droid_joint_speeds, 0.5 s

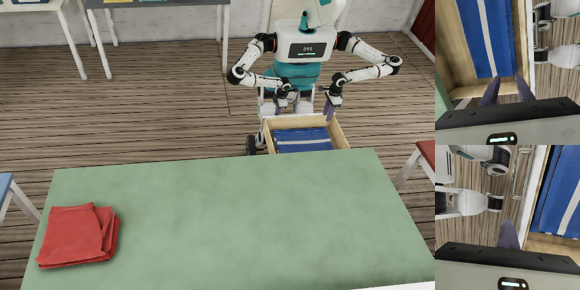R joints 85 38 -115 134 73 -73 7, 249 -134 745, -9 -1 -100, 100 3 -9, 0. L joints 90 40 -100 125 81 -82 -3, 359 135 820, 5 0 -100, -100 -4 -5, 43. Torso joints 303. Base. Camera 1686 -621 2125, -66 5 -75, 7 100 1

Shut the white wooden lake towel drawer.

[0.01, 0.02, 0.01, -0.03, -0.01, 0.02, -0.05, 1.00, 0.00, 0.00, 0.00, 0.00, 0.00, 0.00, 0.00, 0.66, 0.000, 0.000, 0.000, 0.000]
